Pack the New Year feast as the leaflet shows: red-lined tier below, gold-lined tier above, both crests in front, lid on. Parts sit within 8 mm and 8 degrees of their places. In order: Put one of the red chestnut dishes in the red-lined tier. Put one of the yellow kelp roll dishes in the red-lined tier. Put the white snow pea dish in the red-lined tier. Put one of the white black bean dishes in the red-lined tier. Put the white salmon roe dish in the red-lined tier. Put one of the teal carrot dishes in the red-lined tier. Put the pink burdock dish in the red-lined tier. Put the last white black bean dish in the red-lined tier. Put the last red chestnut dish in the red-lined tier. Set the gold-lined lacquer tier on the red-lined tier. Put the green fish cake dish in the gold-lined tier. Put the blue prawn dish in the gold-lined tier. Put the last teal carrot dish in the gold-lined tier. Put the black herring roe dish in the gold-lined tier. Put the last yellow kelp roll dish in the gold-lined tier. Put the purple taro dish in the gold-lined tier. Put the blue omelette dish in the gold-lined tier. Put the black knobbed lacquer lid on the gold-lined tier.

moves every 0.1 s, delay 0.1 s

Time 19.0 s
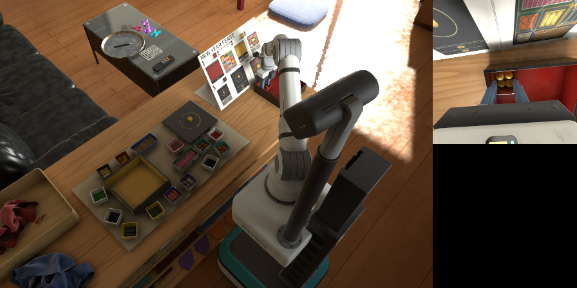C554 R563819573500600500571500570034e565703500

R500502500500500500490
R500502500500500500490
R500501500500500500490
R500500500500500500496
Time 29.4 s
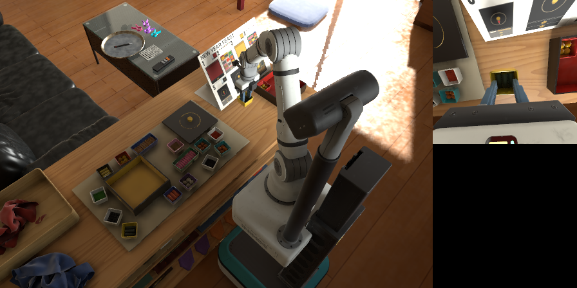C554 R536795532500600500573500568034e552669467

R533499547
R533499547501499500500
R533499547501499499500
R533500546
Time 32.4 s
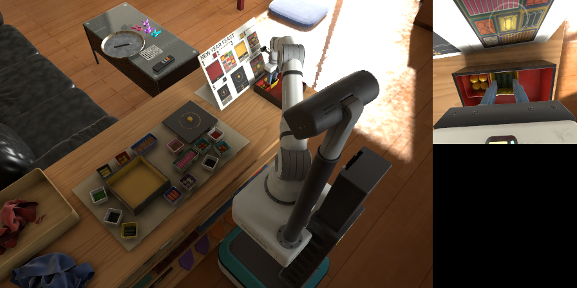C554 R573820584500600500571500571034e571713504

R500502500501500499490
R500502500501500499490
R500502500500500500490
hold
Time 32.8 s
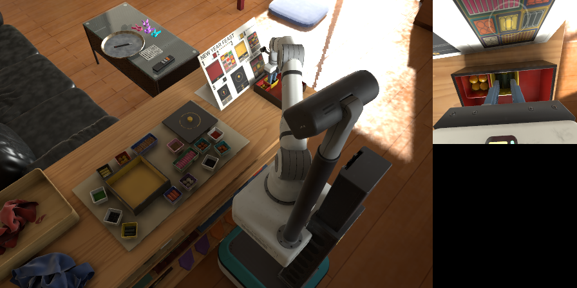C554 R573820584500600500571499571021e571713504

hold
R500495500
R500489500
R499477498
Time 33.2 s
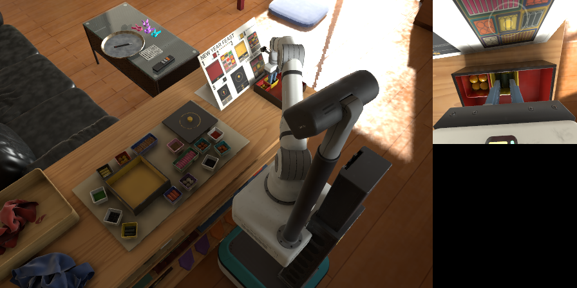C554 R573818584500600500571500571021e571712504

R496464496
R486462487500497499500
R471472475500494499500
R460486465500492500500
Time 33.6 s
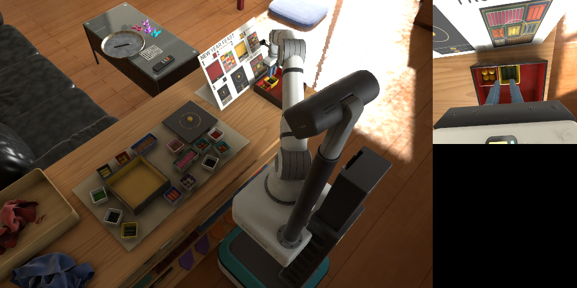C554 R569806581501600500569499572021e570704500

R456494461500492500500
R456498461499492500500
R455498461499491500500
R455499461499491501500
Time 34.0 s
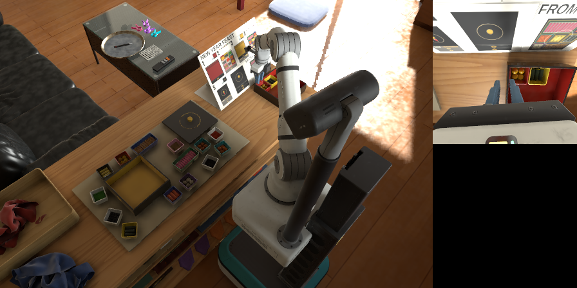C554 R551804565501600500560499580021e561690491

R456499460500492501500
R456499461500492501500
R455499461499491500500
R455500461499491500500
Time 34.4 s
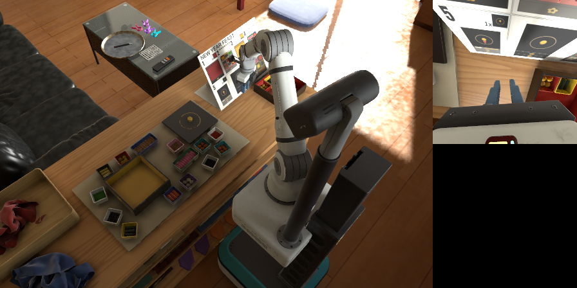C554 R530803547500600501548499588021e549680481

R456500461499492500500
R456499461500492501500
R455500461500492501500
R455500461500492500500
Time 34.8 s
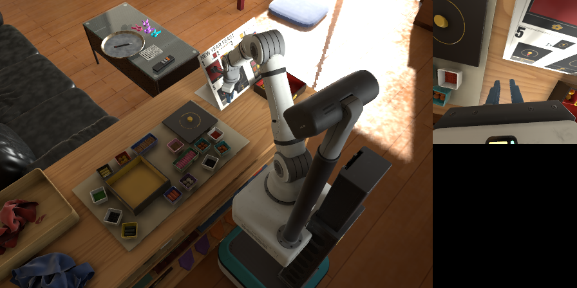C554 R514803532500600501539499592021e542677474

R456500461499491500500
R456499461499491501500
R456500461499492501500
R455500461500492500500
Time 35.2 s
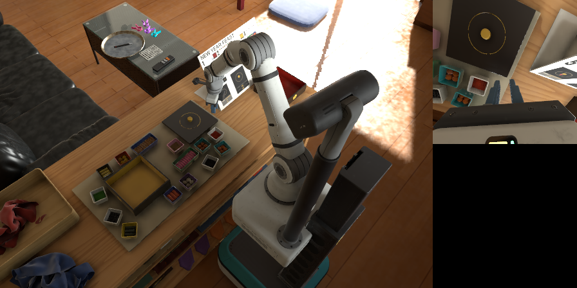C554 R496803516500600500527500596021e532674466

R455500461500492500500
R456500461500492500500
R456500461499492501500
R455500461499491501500
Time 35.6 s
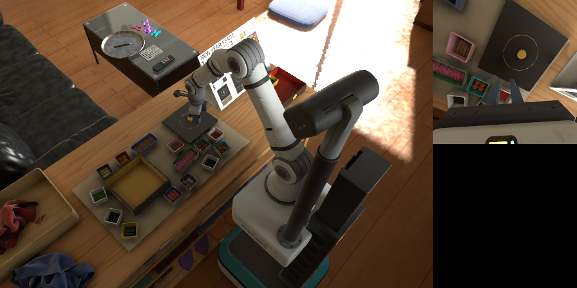C554 R478803500501600501516499599021e523674458

R455499461500491501500
R456499460500492500500
R456500460499492500500
R455500461499492500500
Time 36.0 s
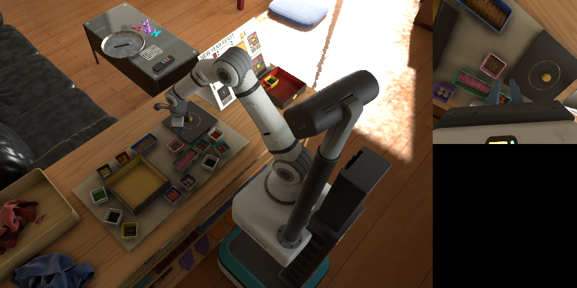C554 R459803483501600500504500600021e513675450

R456500461500491501500
R456500461500491501500
R456499461500492501500
R455500461499492500500
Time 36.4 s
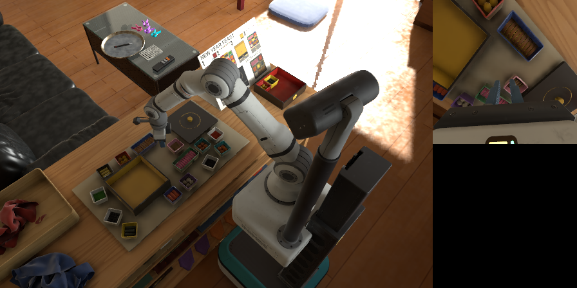C554 R441803467500600500491500600021e504679441

R456500461499492500500
R456500461500492500500
R456499461500492501500
R455499461500491501500
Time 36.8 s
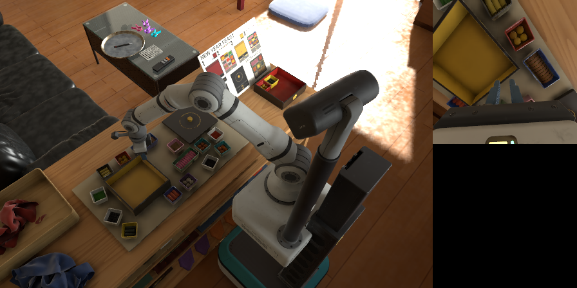C554 R422803451501600500480500598021e494686433

R455500461500491501500
R456500461500491500500
R456500461499492500500
R456500461499492501500
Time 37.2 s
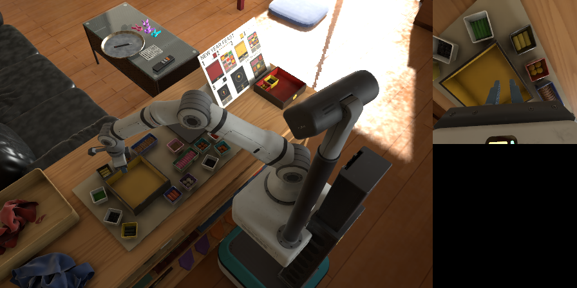C554 R401803433501600500466500594021e482699423

R456500461500492501500
R458505463500492501500
R463514467500492500500
R473521476500494500500
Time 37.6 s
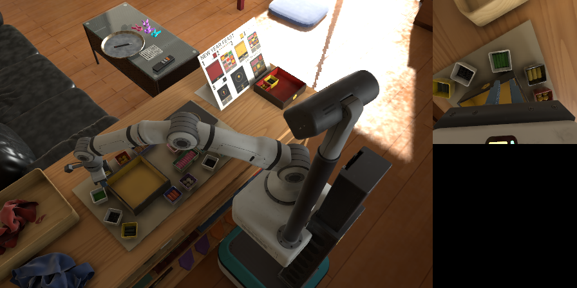C554 R384806418501600500456500590021e473718415

R485522487500496501500
R494516496
R498510499
hold
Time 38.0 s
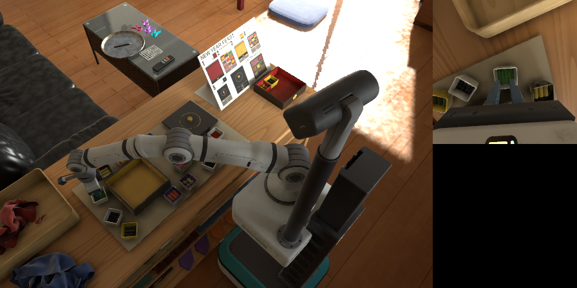C554 R380812414500600500452500588021e470727414

R500502500
hold
hold
hold
R501500500
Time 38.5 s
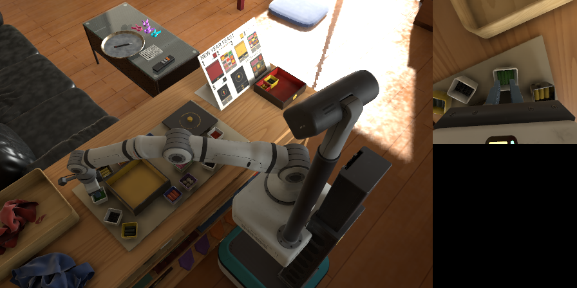C554 R380813414500600500453500588021e470728413

R501503501
R501505502
R500505503
R501505503
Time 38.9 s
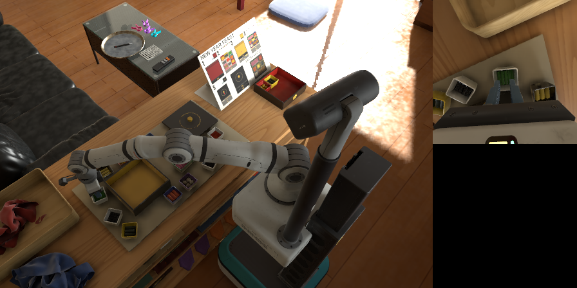C554 R381815415500600500453500588021e470728414

R501505502
R500505501
R500505500
R500506500
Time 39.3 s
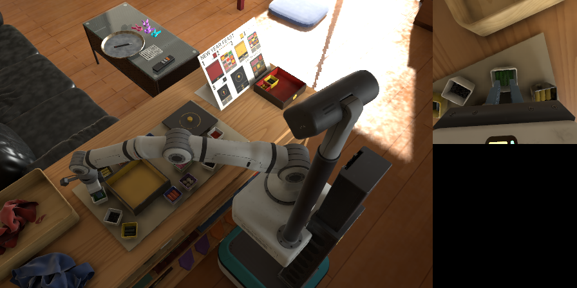C554 R381817415500600500453500588021e470729414

R500505500500500500517
R500503500
hold
hold
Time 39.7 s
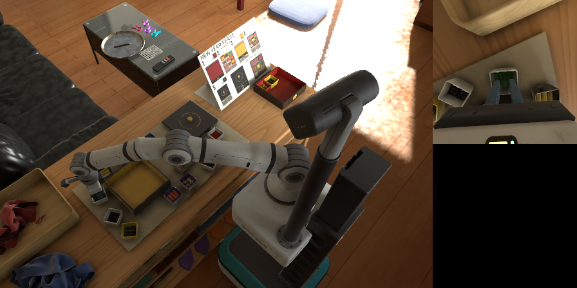C554 R381819415500600500453500588024e469730414

R500500500
hold
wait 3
R500493500
R501484500
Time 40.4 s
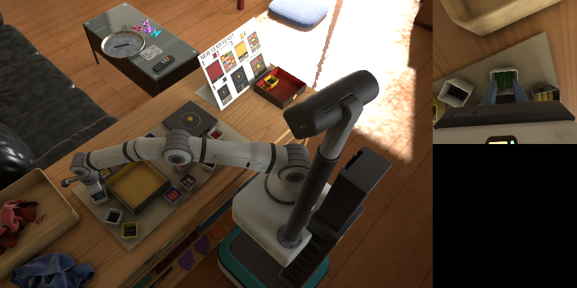C554 R381819415500600500453500588034e469731414

R501468500499500500500
R501455500
R504448503500501500500
R510450509500502500500
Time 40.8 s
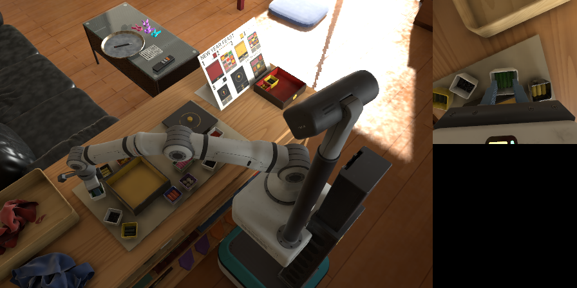C554 R381807416500600499453501588034e471724414

R524466521500505500500
R537485533500507499500
R545497538500508499500
R545499539500508500500
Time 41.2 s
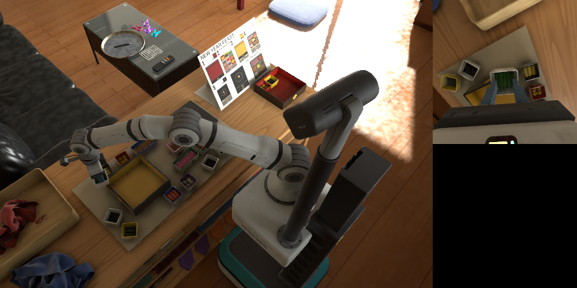C554 R390793423500600500458500591034e478705418

R545499539500508500500
R545499539500508500500
R544499539501507499500
R544499539501507499500
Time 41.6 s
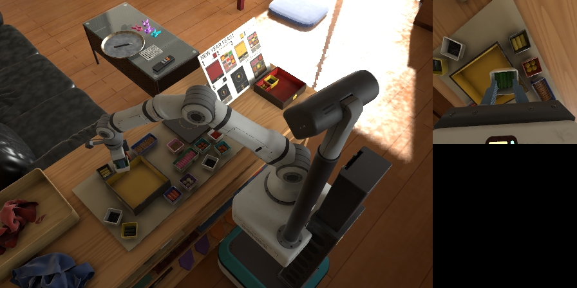C554 R408793440499600499469500595034e489689426

R544499539500508499500
R545499539500508500500
R545499539500508500500
R545500539500508500500
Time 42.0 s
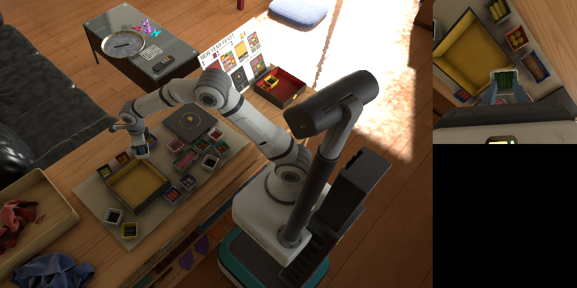C554 R427793456500600500480500598034e500680434

R544500539500508499500
R544500539500508499500
R544499539501508499500
R545499539501508500500
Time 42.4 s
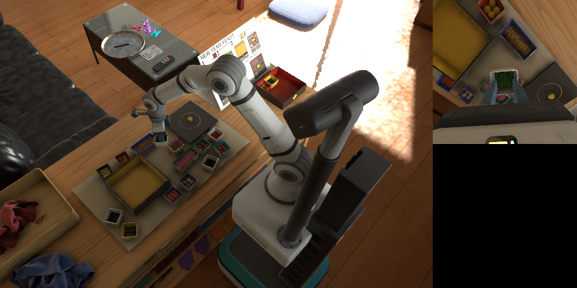C554 R447793474500600499493501600034e512673443

R545499539500508500500
R545500539500508499500
R544500540500508499500
R544500539501507500500
